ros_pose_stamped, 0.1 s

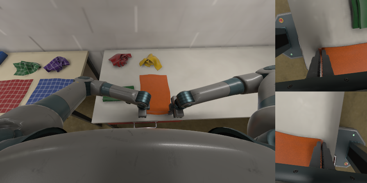R 314 -244 835, 0 0 -100, -100 2 0, 4. L 315 -31 835, 1 -1 -100, 100 -2 1, 7. Base. Head 0 62. Camera 119 -1 1547, 47 0 -88, 0 -100 0
right_pose: {position: {x: 0.3139, y: -0.2441, z: 0.8354}, orientation: {x: -0.701, y: 0.713, z: -0.001, w: 0.001}}
right_gripper: {position: 0.0043}
left_pose: {position: {x: 0.3151, y: -0.0311, z: 0.8355}, orientation: {x: 0.714, y: 0.701, z: 0.000, w: 0.005}}
left_gripper: {position: 0.0067}
base: {forward: 0.0000, left: 0.0000, turn_left: 0.000}
head: {pan: 0.000, tilt: 1.082}

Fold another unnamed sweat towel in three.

right_pose: {position: {x: 0.3151, y: -0.2450, z: 0.8380}, orientation: {x: -0.701, y: 0.713, z: 0.008, w: -0.007}}
right_gripper: {position: 0.0000}
left_pose: {position: {x: 0.3168, y: -0.0305, z: 0.8373}, orientation: {x: 0.714, y: 0.701, z: -0.006, w: -0.006}}
left_gripper: {position: 0.0078}
